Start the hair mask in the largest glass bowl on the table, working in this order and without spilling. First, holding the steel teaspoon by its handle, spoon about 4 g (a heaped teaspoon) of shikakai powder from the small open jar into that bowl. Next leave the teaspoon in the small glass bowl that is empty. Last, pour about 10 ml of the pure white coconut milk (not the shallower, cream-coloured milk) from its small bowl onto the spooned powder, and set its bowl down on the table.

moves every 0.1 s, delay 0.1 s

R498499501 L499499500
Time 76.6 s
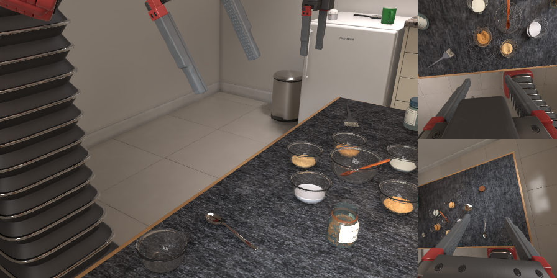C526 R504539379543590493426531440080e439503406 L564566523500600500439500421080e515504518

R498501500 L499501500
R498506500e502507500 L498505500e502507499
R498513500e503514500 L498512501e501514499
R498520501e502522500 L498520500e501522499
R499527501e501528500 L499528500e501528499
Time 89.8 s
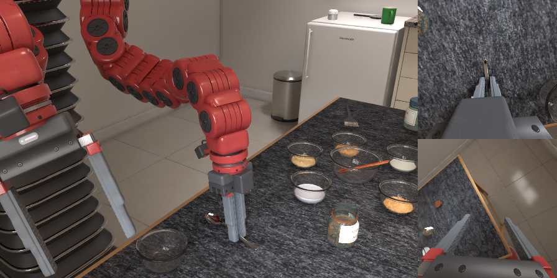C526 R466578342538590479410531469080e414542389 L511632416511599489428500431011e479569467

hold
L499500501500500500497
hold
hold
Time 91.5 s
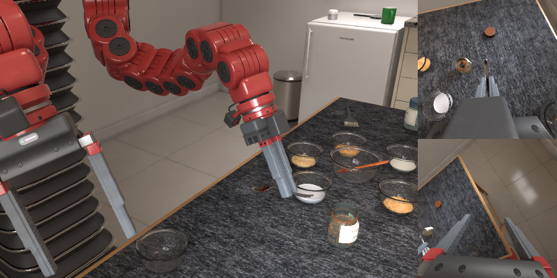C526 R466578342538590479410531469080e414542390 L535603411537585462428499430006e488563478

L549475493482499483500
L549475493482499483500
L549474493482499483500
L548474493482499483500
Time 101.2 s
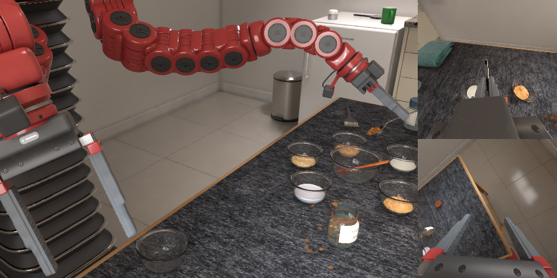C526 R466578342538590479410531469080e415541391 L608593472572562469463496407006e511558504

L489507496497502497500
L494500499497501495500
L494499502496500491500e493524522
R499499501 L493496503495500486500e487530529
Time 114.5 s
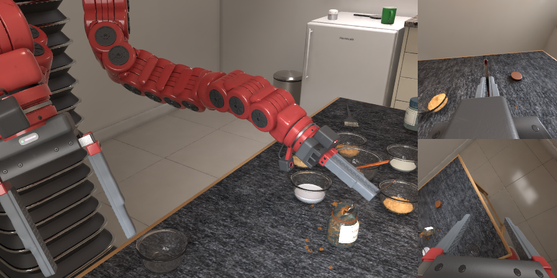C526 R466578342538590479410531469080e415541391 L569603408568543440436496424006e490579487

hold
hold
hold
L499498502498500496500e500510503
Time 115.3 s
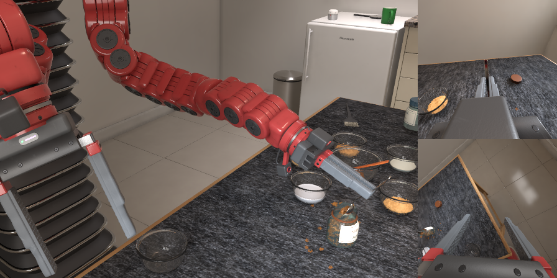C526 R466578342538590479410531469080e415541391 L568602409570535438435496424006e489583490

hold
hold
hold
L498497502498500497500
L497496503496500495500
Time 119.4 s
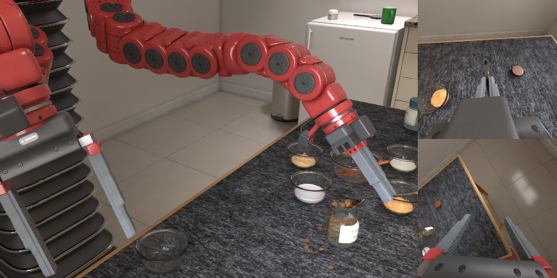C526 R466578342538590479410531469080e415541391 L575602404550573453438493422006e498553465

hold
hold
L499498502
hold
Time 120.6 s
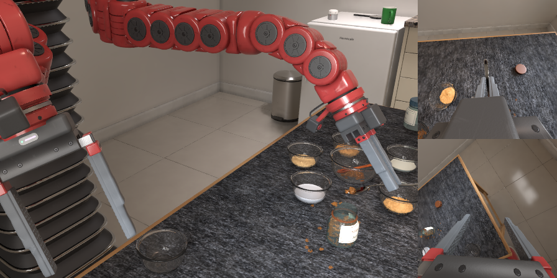C526 R466578342538590479410531469080e415541391 L579599410547577456437494422006e503541464

L517492542500503500500
L518494546499506499500
L519495549499510499500e523507540
L519499553499513499500
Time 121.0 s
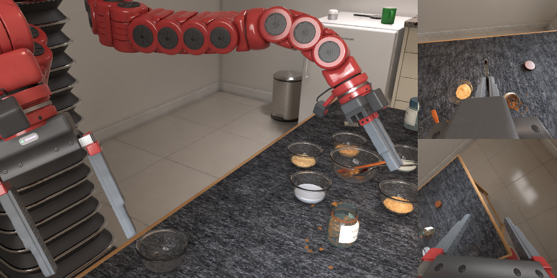C526 R466578342538590479410531469080e415541391 L584596423546576454434494425006e506543473

L519501553499516499500
L519502554498517499500
L518502554498517500500
L518501555498517499500
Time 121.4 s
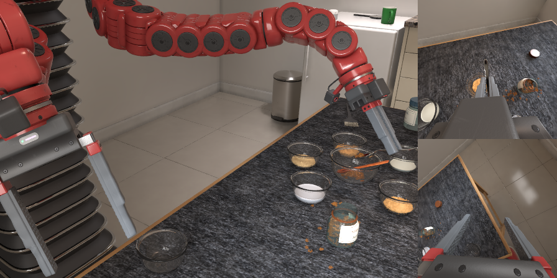C526 R466578342538590479410531469080e415541391 L591597440538575446422494437006e515546489

L516501552497517499500
L512500544493513496500
L507498533489509494500
L500497522485505492500
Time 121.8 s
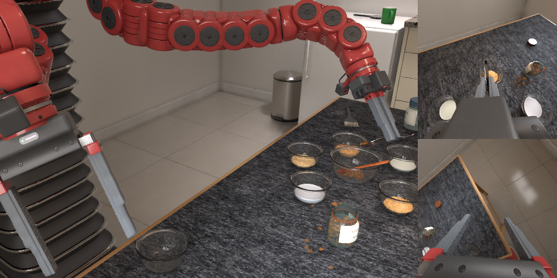C526 R466578342538590479410531469080e415541391 L596598456530572437413494452006e526547506

L497494514483502490500
R499499500 L495495510482501490500
L495493508482501490500
L494494509482501490500
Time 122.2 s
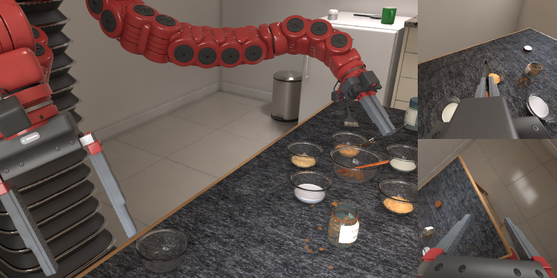C526 R466578342538590479410531469080e415541391 L596597461535556425411495455006e523560519

R499499501 L493494509481500490500
L493493511481500490500
L492493510481500490500
L492493512481500490500
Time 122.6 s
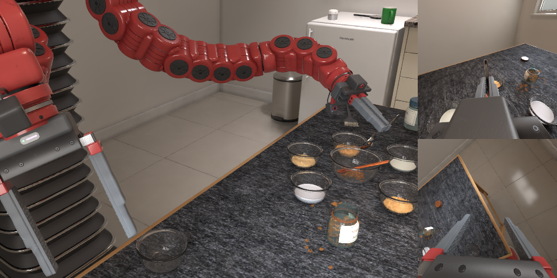C526 R466578342538590479410531469080e415541391 L594595464539535415410496457006e518574530

L493493512481500490500
L493492512482500490500
L493493511484500491500
L495494508489500494500
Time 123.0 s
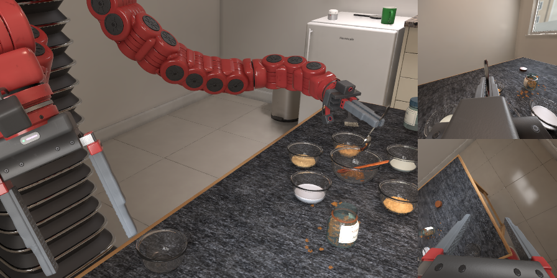C526 R466578342538590479410531469080e415541391 L592594468542513410410497457006e514586537

R498499500
hold
L499498501
hold
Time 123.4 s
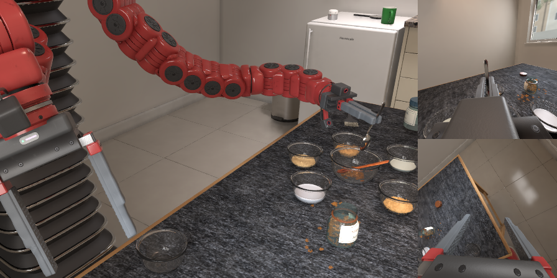C526 R466578342538590479410531469080e415541391 L591593469542505410410498457006e512590539

hold
hold
hold
hold
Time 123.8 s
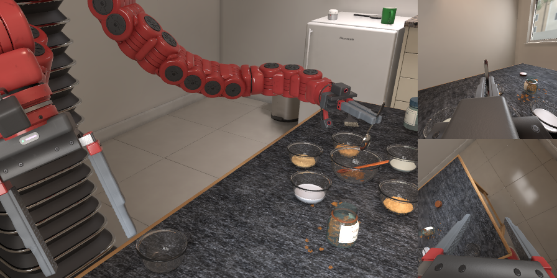C526 R466578342538590479410531469080e415541391 L591593469542505410409498458006e512590539

L498498499
hold
hold
L499499500
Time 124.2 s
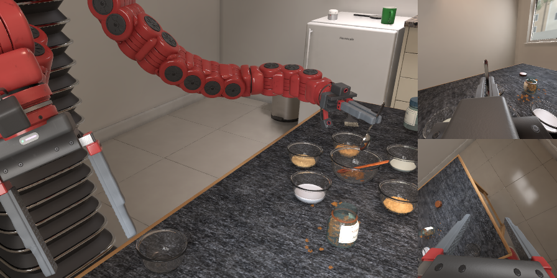C526 R466578342538590479410531469080e415541391 L591592469542505410409498458006e512590539

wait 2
L491497494501499501500
L481496486503499502500
L467494475505499503500
L458493467506498504500e471505495
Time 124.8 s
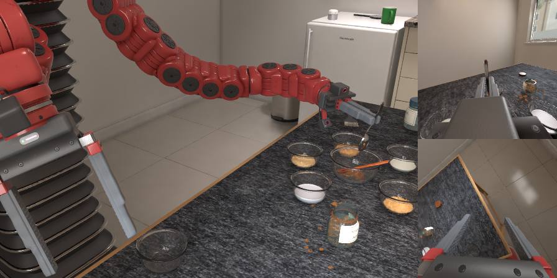C526 R466578342538590479410530469080e415541391 L589592467543507410410497457006e510591538

L450491460507498504500e470498497
L446492457508498505500
L444493455508499505500
L444494455508499505500
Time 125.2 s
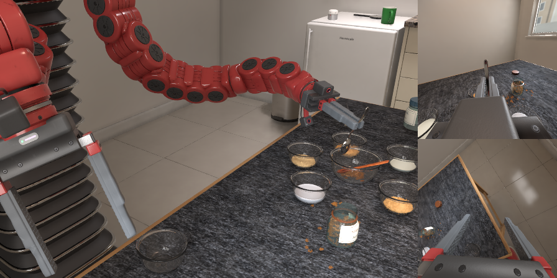C526 R466578342538590479410531469080e415541391 L575591456545517412411497454006e500591538

L443497454507499505500e486476492
L442501454508499506500e487483485
L442505455508499506500e488494475
L444507457508498506500e489499469
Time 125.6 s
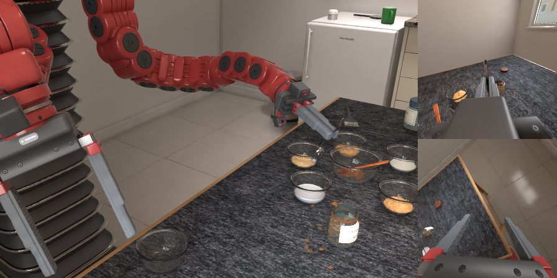C526 R466578342538590479410531469080e415541391 L557590441545528415412496452006e495583536

L446509459508497506500
L448510459507497506500
L448510459508497506500
L447510459508498506500
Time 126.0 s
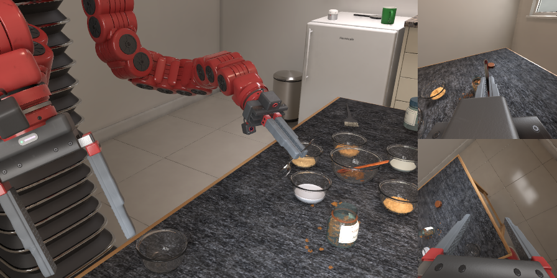C526 R466578342538590479410531469080e415541391 L538593426545539419414495450006e491583526

L446510459508498506500
L446512459509497506500
L445512459509497506500e476498442
L444512459509498506500e474495441
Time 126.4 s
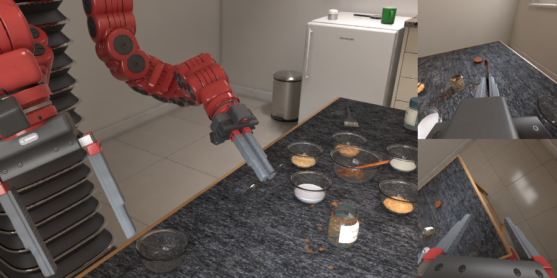C526 R466578342538590479410531469080e415541391 L521597412544549425416494447006e485585509

L444511459509498506500
L444510459509498506500
L446510460509498506500
L449511463508498505500
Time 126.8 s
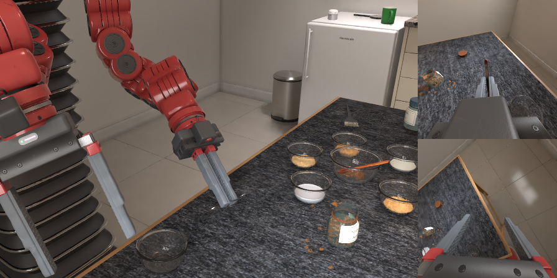C526 R466578342538590479410531469080e415541391 L504602398542559431417494444006e476583490

R500498502 L457508470507498504500
R500498502 L468506478505498503500
L480502488503499502500
L490501495
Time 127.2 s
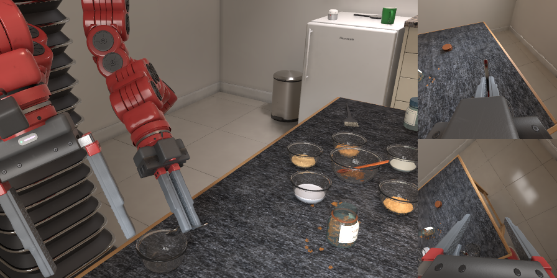C526 R466578342538590479410531469080e415541391 L489605387541566437419494442006e465581474

hold
hold
hold
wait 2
L501498502
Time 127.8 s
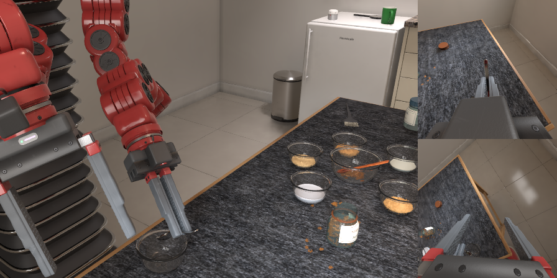C526 R466578342538590479410531469080e415541391 L487606385540567438419494441006e463581472

hold
hold
hold
L500507501501500501500
L500515501502500502500
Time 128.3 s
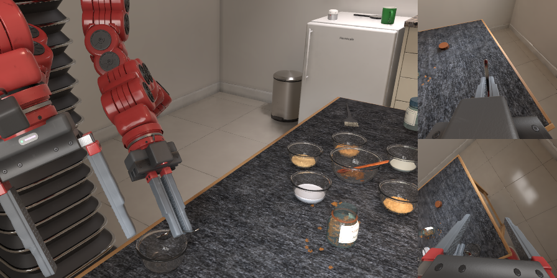C526 R466578342538590479410531469080e415541391 L487606385540567438419494441006e463581472

L500523502503500502500
L499524502503500502500
L497522504503500502500
L496518505503500502500
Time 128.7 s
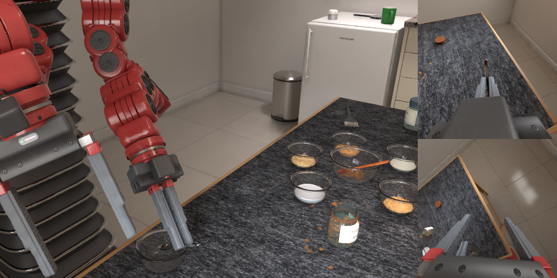C526 R466578342538590479410531469080e415541391 L487613385539570440419494441006e462583472

L495515507502500502500
L496512507
L497508506501500501500
L498503504501500501524
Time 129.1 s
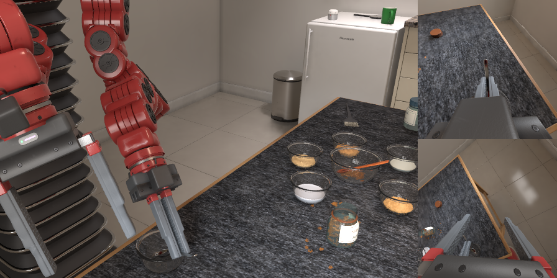C526 R466578342538590479410531469080e415541391 L486618387537572442419494441006e461586473

hold
L500499502500500500500
hold
hold
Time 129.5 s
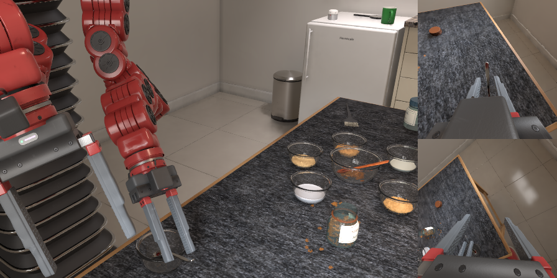C526 R466578342538590479410531469080e415541391 L485619387537573442419494441030e461586473

L500498501
hold
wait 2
L497488506e504494501
L496477511e507489503
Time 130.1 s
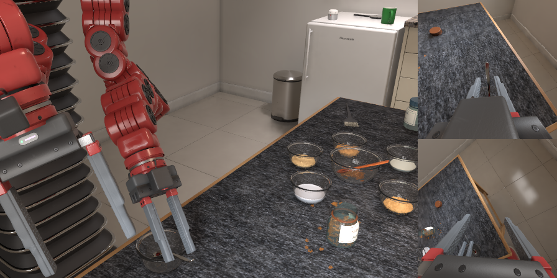C526 R466578342538590479410531469080e415541391 L485619387537573442419494441030e461586474

L501465522501500499500e513483507
L510461531503500498500e519480511
L526469540506500496500
L541480545508500495500
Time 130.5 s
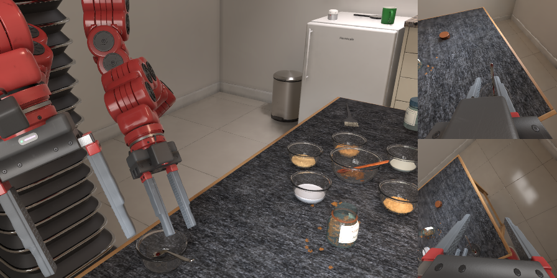C526 R466578342538590479410531469080e415541391 L486608394538573443419496441030e465582476

L551490548509500494500
L556496549510499494500e537488532
L556500550510499493500e539482538
L555502551510499493500e536483540
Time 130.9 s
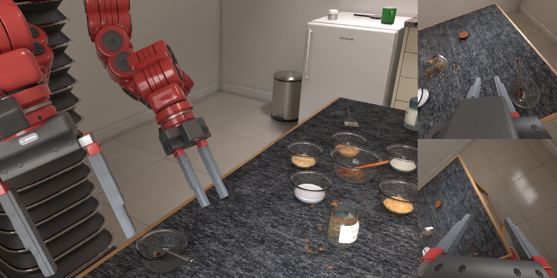C526 R466578342538590479410531469080e415541391 L502605410543576451420507441030e475578484

L553506552509500493500e530489541
L552510552509500494500e525494540
L551514553509499494500e519501539
L549516552509499494500e514508535
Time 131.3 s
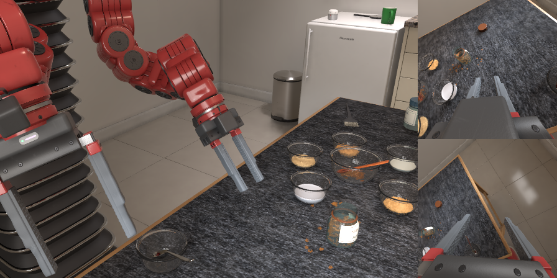C526 R466578342538590479410531469080e415541391 L520608426549577459421520442030e486574498

L547518550509499494500e509512534
L543519548508500494500e507514531
L535517541507500495500e505512525
L526513532505500496500e503511517
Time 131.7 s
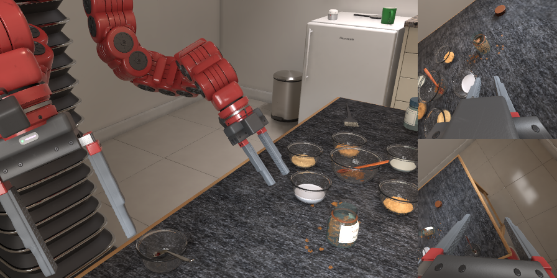C526 R466578342538590479410531469080e415541391 L535614442554577467423530444030e490576510

L516506519e501508509
hold
hold
L500499501
